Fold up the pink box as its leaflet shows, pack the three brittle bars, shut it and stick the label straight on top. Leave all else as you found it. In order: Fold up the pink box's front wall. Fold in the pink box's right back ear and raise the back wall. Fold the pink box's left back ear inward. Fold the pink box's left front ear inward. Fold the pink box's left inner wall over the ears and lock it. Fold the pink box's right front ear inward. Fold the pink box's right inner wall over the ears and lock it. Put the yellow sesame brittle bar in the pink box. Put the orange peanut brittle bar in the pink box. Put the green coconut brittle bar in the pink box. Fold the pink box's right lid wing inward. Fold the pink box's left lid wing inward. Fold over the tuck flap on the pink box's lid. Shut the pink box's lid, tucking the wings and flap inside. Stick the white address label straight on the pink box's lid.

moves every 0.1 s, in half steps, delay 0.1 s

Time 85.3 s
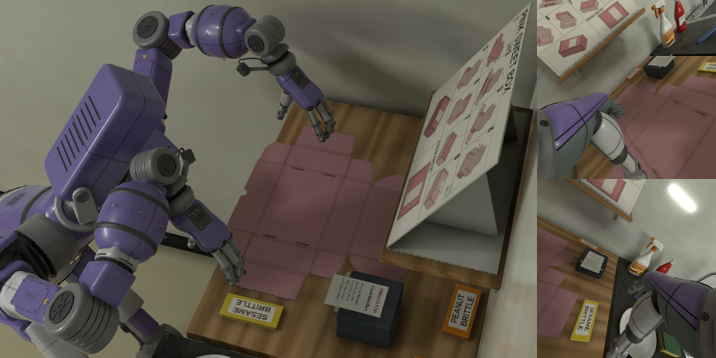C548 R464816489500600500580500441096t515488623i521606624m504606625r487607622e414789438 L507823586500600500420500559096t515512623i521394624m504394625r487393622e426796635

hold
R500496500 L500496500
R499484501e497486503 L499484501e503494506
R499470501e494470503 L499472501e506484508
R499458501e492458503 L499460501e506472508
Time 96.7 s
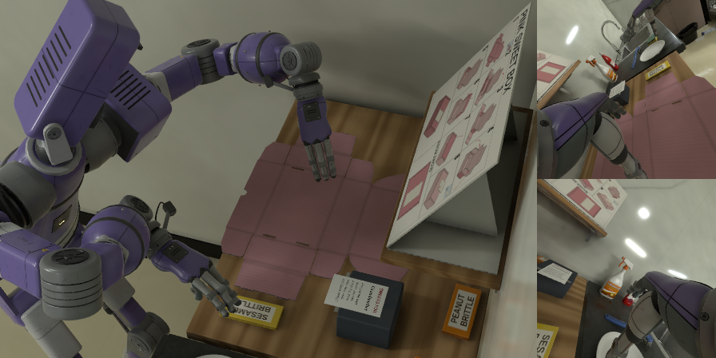C548 R464828475542584466565446447096t515488623i521606624m504606625r487607622e415766440 L515832569518598496490505599096t515512623i521394624m504394625r487393622e450812633

L507500471500506500500 B498500513
L507498466500506500500 B498501514
L510500466500506500500 B498501516
L513500463499506499500 B497501517
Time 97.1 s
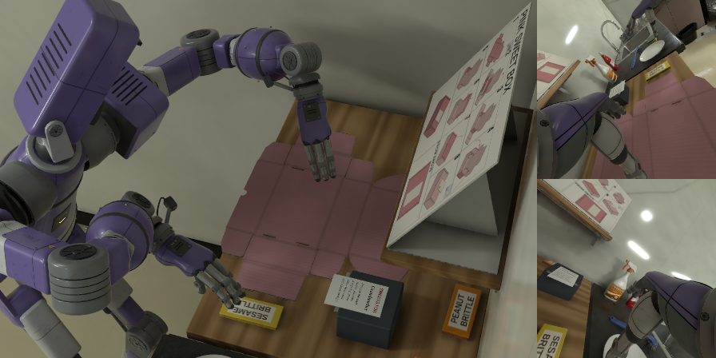C548 R465828479543584468567446449096t515488623i521606624m504606625r487607622e417766442 L514831569518598497490505599096t515512623i521394624m504394625r487393622e450808635

L511500459499508499500 B497500518
L510500454500508500500 B497500519
L511500453500508500500 B497501521
L512500451500508500500 B496501522
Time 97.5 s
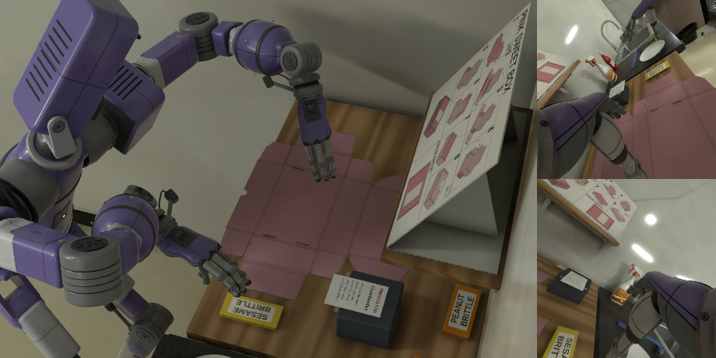C548 R468828486545584470570446454096t515488623i521606624m504606625r487607622e422766447 L514832569518598497490505599096t515512623i521394624m504394625r487393622e450796639

L514500450497510500500 B496501523
L514500450497510500500 B496501523
L515500446500510500500 B496501524
L515500446500508500500 B496501524
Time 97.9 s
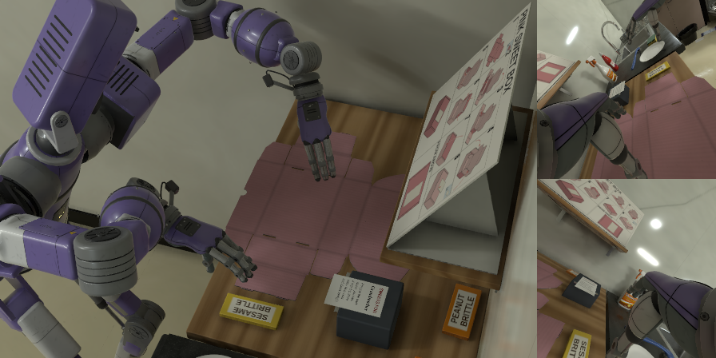C548 R470828493547584473573446458096t515488623i521606624m504606625r487607622e426766450 L514832569518598496491505599096t515512623i521394624m504394625r487393622e449785641

L513500444499510499500 B497501524
L515500443499510499500 B496501525
L516500441500510500500 B496501526
L515498443500510500500 B496501525
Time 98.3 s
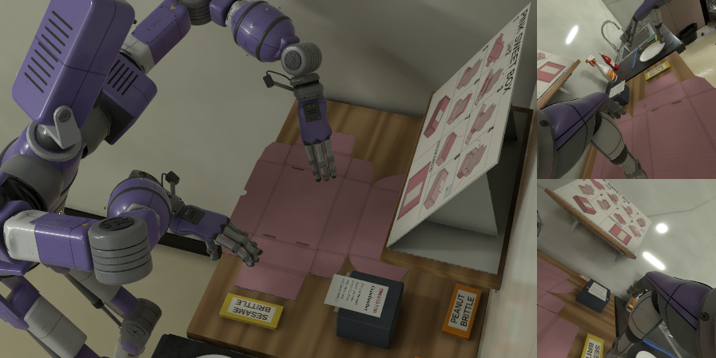C548 R472828502549584476576446463096t515488623i521606624m504606625r487607622e431766456 L515832569518598497490505599096t515512623i521394624m504394625r487393622e449773639

L515500443499510499500 B496501526
L515500443499510499500 B496501525
L515500443500510500500 B496501525
L516500444500510500500 B496501524
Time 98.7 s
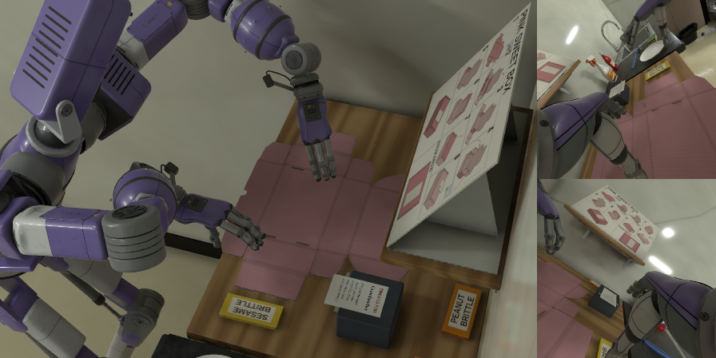C548 R473828512551584481578446470096t515488623i521606624m504606625r487607622e437766463 L515831569518598497490505599096t515512623i521394624m504394625r487393622e449768637

L515500443500510500500 B496501525
L513500444499510499500 B496501525
L512500449499510499500 B496501523
L512500451500508500500 B496501522
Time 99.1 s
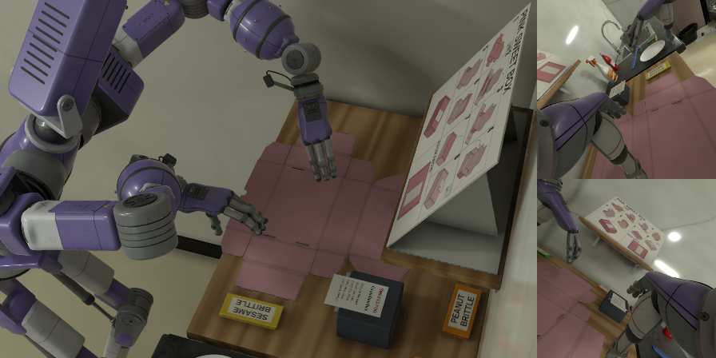C548 R473828520552584484580446475096t515488623i521606624m504606625r487607622e440766468 L515832569518598496490505599096t515512623i521394624m504394625r487393622e448767636

L512500451500508500500 B497500521
L512500454500508500500 B497500520
L513500457500508500500 B497501519
L511500461499506499500 B497501518
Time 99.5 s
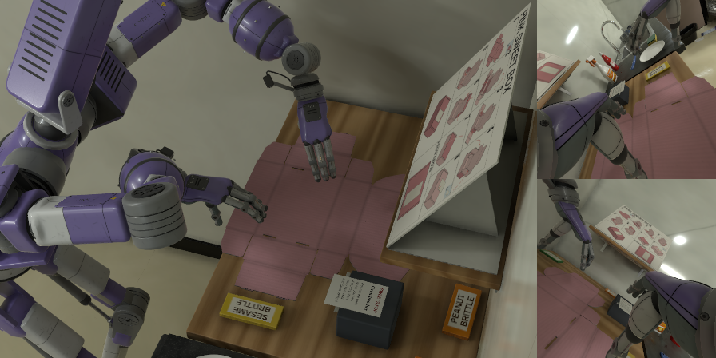C548 R473828527553584487582446480096t515488623i521606624m504606625r487607622e444766475 L515832569517598497490505599096t515512623i521394624m504394625r487393622e447767634

L510500463499506499500 B497501518
L509500464500506500500 B498501516
L510500466500506500500 B498501514
L509502473500506500500 B498500512
